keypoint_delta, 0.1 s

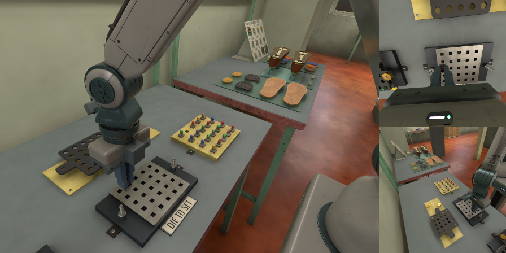R -106 362 320, 0 100 0, 54 0 84, 8. Base. Camera 448, 5 55 83, 100 -9 0

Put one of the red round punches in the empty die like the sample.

R500515500503501508494501495 B500500500
